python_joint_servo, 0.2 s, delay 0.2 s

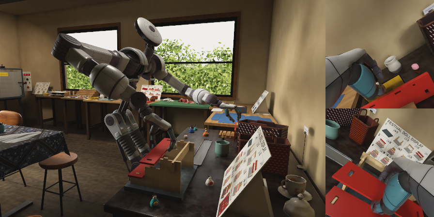R joints 81 107 -92 120 54 -21 38, 454 -588 154, 1 1 -100, 100 1 1, 62, tips 22 17 153, 30 99 155, 5 100 154. L joints 63 56 -60 111 2 -51 73, 778 257 153, 44 -1 -90, -90 1 -44, 17, tips 21 -39 153, 30 -77 154, 6 -77 154. Torso joints 468. Base. Camera 802 -1536 496, -34 93 -15, 94 34 1
right.servo_j([1.417, 1.862, -1.611, 2.096, 0.938, -0.367, 0.657])
right.gripper.move(0.062)
right.move_thumb(0.022, 0.017, 0.153)
right.move_index(0.030, 0.099, 0.155)
right.move_middle(0.005, 0.100, 0.154)
left.servo_j([1.103, 0.972, -1.051, 1.930, 0.030, -0.892, 1.268])
left.gripper.move(0.017)
left.move_thumb(0.021, -0.039, 0.153)
left.move_index(0.030, -0.077, 0.154)
left.move_middle(0.006, -0.077, 0.154)
torso.move(0.468)
base.move(0.000, 0.000, 0.000)

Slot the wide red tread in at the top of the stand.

right.servo_j([1.431, 1.856, -1.622, 2.093, 0.904, -0.377, 0.685])
right.gripper.move(0.047)
right.move_thumb(0.023, 0.034, 0.151)
right.move_index(0.030, 0.088, 0.154)
right.move_middle(0.006, 0.094, 0.153)
left.servo_j([1.102, 0.971, -1.050, 1.930, 0.030, -0.893, 1.269])
left.gripper.move(0.018)
left.move_thumb(0.022, -0.039, 0.153)
left.move_index(0.030, -0.077, 0.155)
